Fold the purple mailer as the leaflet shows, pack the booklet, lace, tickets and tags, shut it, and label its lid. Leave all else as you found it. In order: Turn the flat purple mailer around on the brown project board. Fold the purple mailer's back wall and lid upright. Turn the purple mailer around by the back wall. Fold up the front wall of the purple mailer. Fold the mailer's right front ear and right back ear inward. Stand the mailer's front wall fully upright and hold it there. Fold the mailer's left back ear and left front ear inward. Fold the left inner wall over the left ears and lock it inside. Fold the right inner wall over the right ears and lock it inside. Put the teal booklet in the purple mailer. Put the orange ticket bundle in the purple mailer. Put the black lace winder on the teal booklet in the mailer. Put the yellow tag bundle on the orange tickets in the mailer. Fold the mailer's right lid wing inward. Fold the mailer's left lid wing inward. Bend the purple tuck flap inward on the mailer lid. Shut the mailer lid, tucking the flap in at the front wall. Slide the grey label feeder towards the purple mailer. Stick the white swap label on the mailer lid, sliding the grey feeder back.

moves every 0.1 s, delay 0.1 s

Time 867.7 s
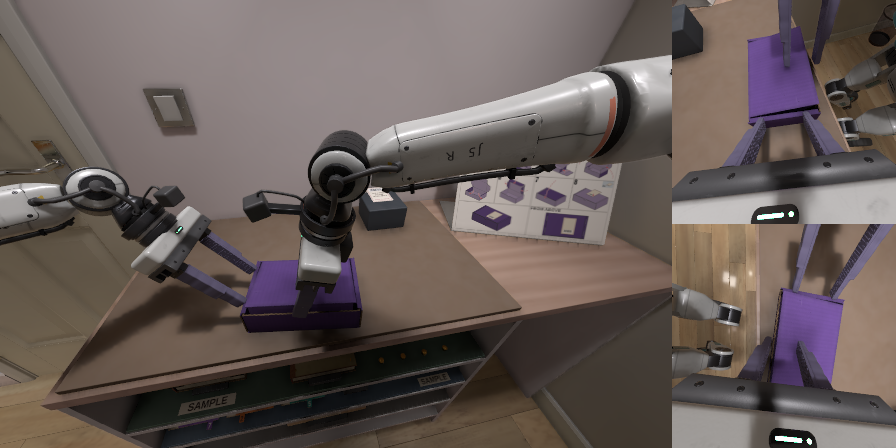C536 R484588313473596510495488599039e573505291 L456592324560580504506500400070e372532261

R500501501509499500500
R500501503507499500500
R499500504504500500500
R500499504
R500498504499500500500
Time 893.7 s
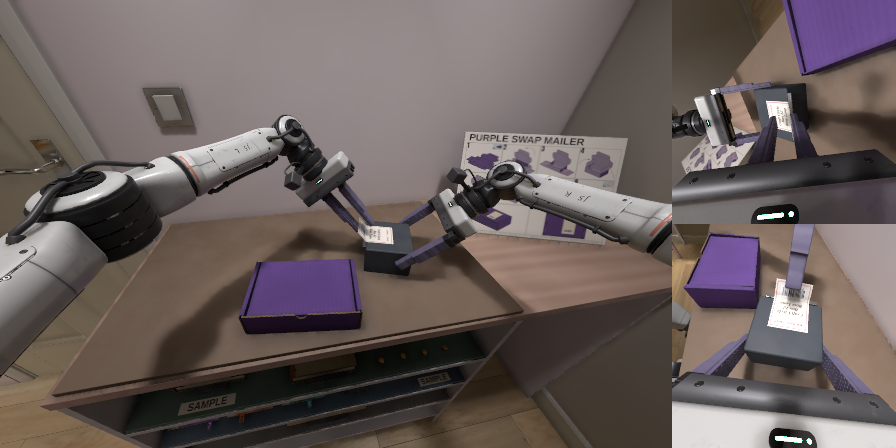C536 R538597358431572508511500599121e610542283 L518582360564576492424565509026e435536302

hold
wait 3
L501501501
hold
hold
hold
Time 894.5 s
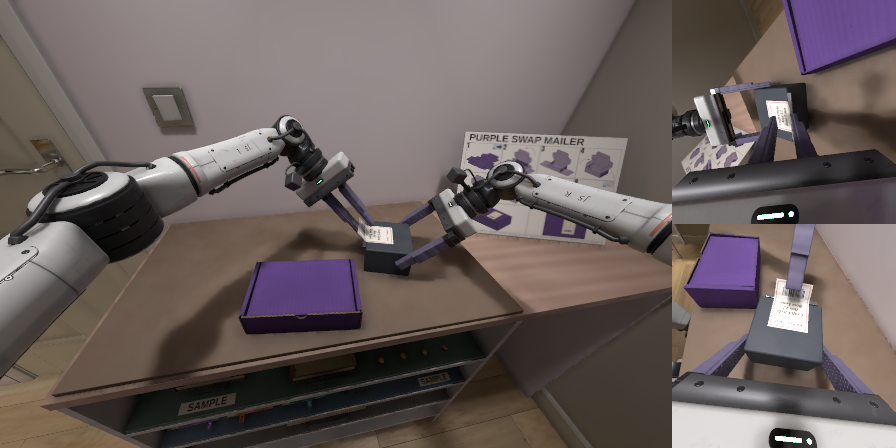C536 R538597358431572508511500599121e610542283 L518582361564576492424565509026e436536302

L499500500500500500474
hold
hold
hold
hold
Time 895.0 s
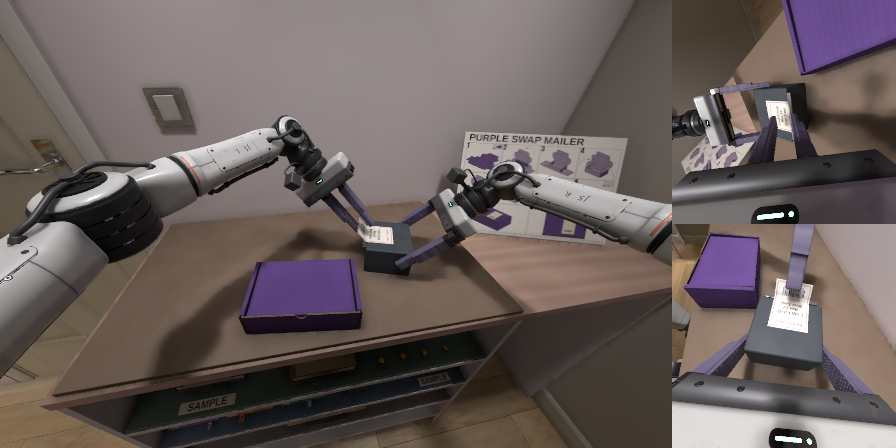C536 R538597358431572508511500599121e610542283 L518582361564576492424565509026e435536302

hold
R501499501 L504499499
L502498500
L501495500
L503490500
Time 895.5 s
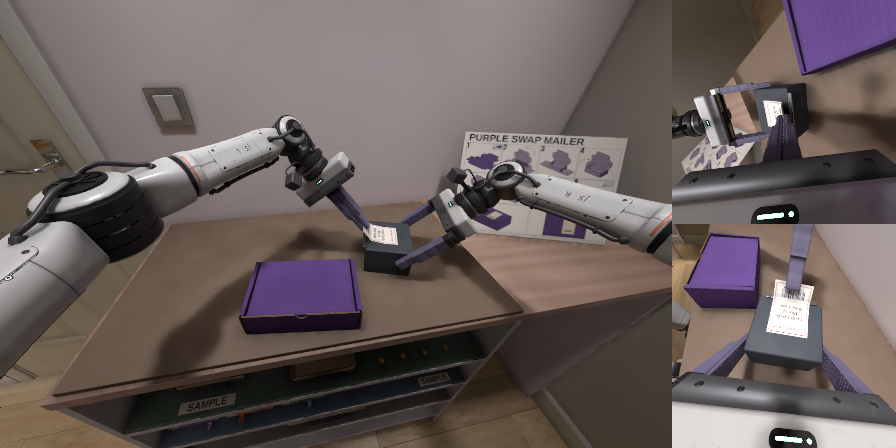C536 R538597358431572508511500599121e610542283 L518582361564576492424565509000e436536302

L505486500500500501500
L507482499500500502500
R501499501499502500500 L509479498501500504500
R501499501499505500500 L509477498501498507500
R500498502499508500500 L508476496500495509500
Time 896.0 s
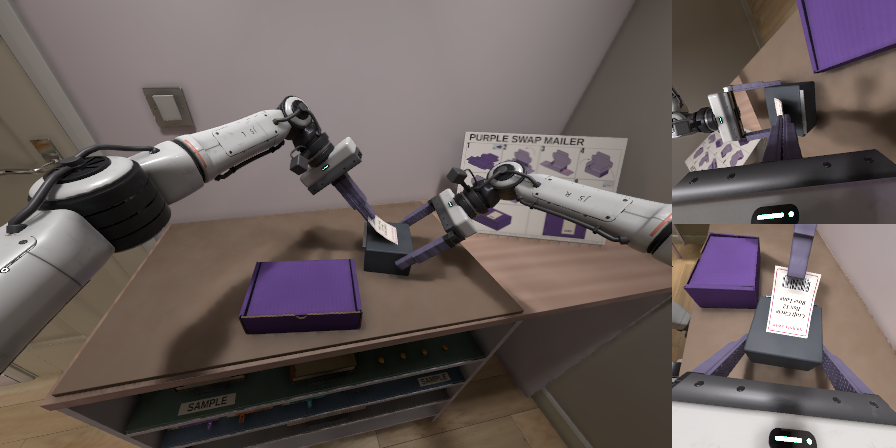C536 R538597358431572508511500599121e611542283 L521574360562578492422562509000e441531302

R499498505499513500500 L501480492499489510500e500473494
R498497508500519500500 L492488488499483510500
R499497511500523501500 L483495485498477509500
R500497515501526501500 L480499483497472508500
R502496518501527501500 L478501482498470506500
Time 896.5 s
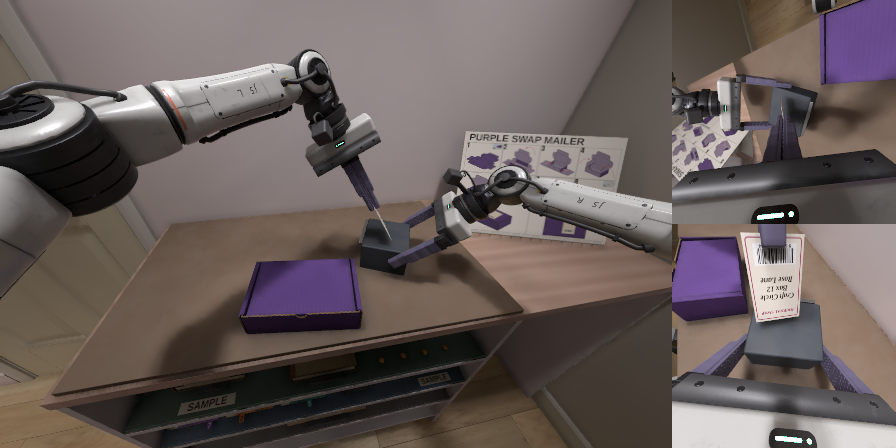C536 R536597360435573522532500595121e615540279 L520565355547588505413547487000e437517299

R504496521501527501500e502479496 L478502482499470505500
R505495523501526502500 L478503482500470504500
R505495526502526501500 L479502482501470503500
R504495528502525501500 L478502482502470502500e490470479
R503494528502524501500 L478502482503470501500e495469478
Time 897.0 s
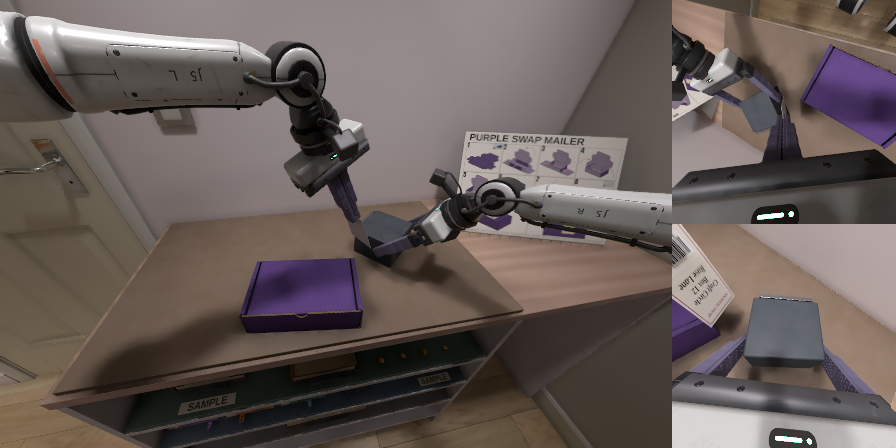C536 R536597368451573547569500572124e614530279 L508565345530592527430540441000e423502290

R504494532502525501500 L478502482504470500500e498471478
R504493535502525501500 L478502482504470499500e502474478
R504493537502524500500 L479503482505471497500e505475478
R503492537503523500500 L479503482507471496500
R504493539503521500500 L480504484507474496500
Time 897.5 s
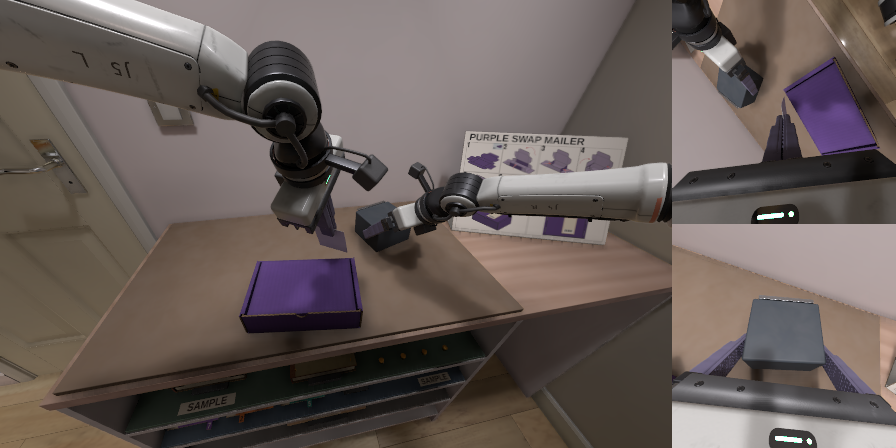C536 R535598381474574562592501539123e600522287 L496567335510588546472547416000e422487277

R503493538502518500500 L483505486505478497500
R506494533502516500490 L489506490503484498500
R506494526502511500490 L494508495502491498500
R504494515502506500490 L497506498501496499500
R503494509 L499504499
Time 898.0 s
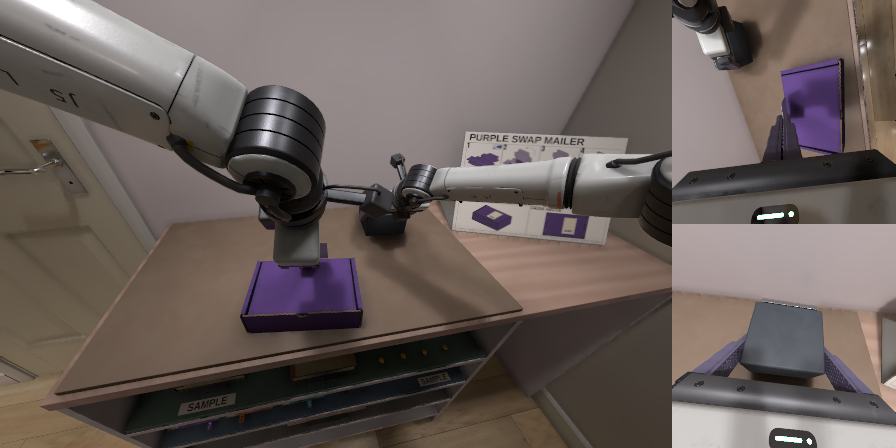C536 R535598396492573568599500512120e585525295 L488570329497583556504556417000e426480271

hold
hold
hold
hold
hold
R502494503501501500500 L501502500
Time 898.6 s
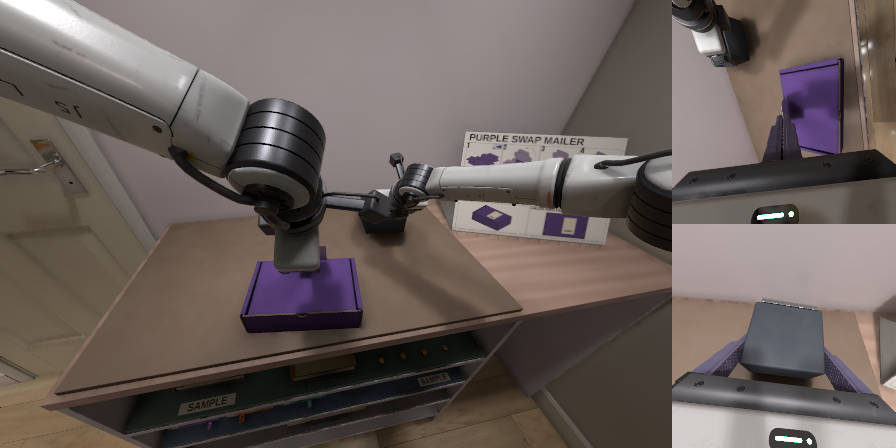C536 R535598398494573568600500509120e584525295 L488571329497583556505556417000e427480271

L501505499
L502509497
L502511494499500500500
L502513491497500500500
L501514489494500500500
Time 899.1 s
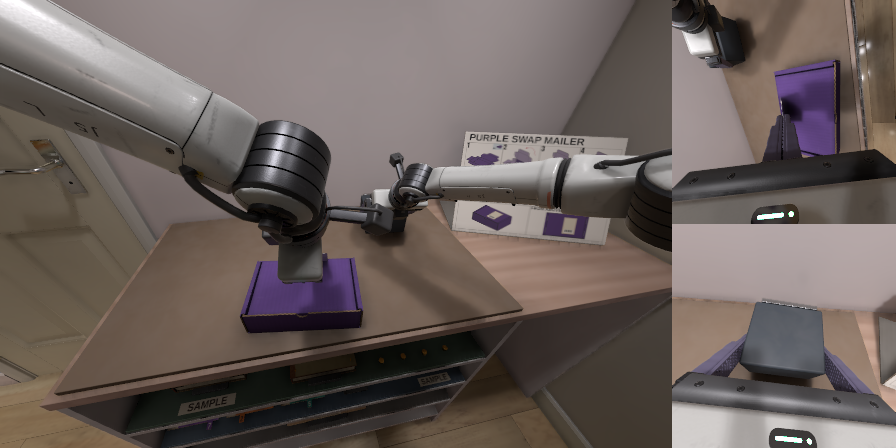C536 R535598398494573568600500509120e584525295 L489575327497584555505555417000e428480272

L501514489491500499500
L501514490489500499500
L500515492486500499500
L500516494482500499500
L500515496481500499500
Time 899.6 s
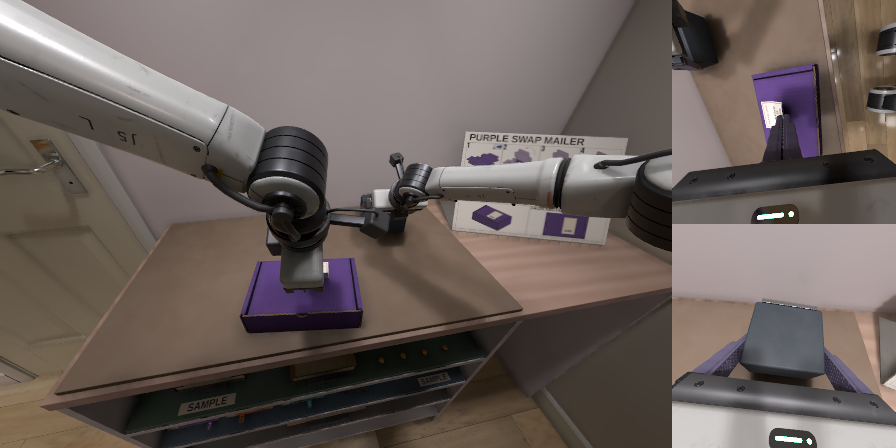C536 R535598398494573569600500509120e584525295 L489583322498593536506536407000e426486278

L500513497482500499500e497520517
L500509498486500499500
L500506498491500500514
L500507497495500500500
hold
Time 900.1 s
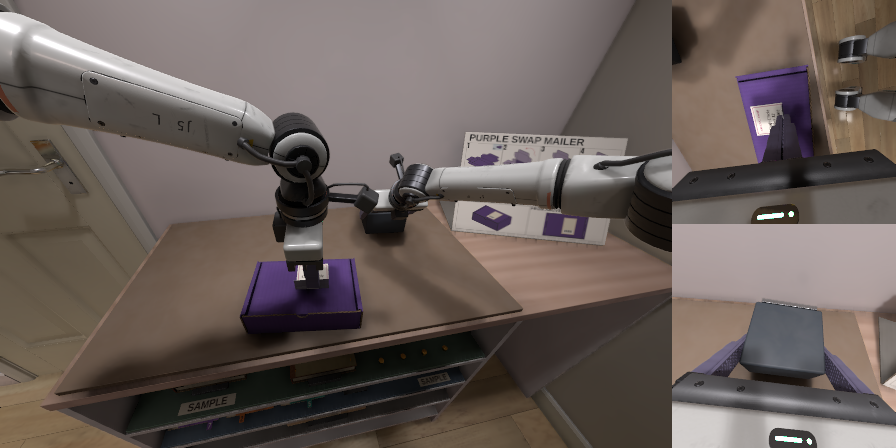C536 R535598398494573569600500509120e584526295 L489587321500599511506511401000e424495285

hold
hold
hold
R502495503501500500510
R501496502 L500502502497500500500
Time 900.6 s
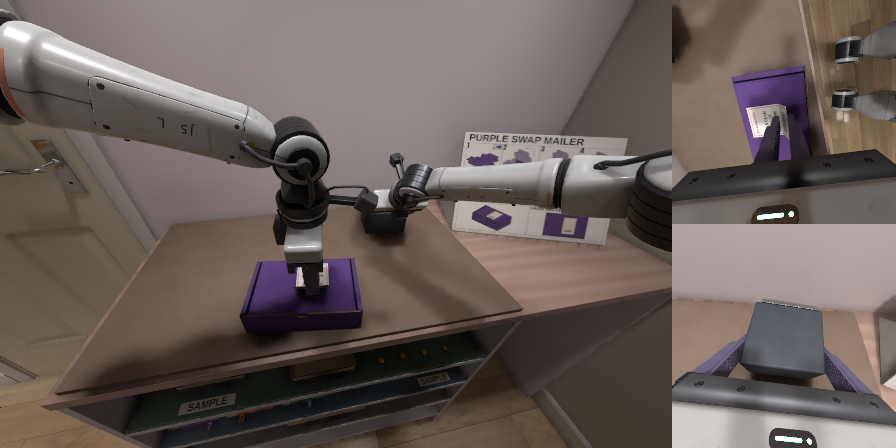C536 R535598398494572569600500509120e584526295 L489588320500600509506509401015e424496286

R501497501 L499503502493500500508
R499503499 L499505503488500500500
R499505499 L499507503485500500500
R499504499 L500508503487500499500
L500506501492500499505
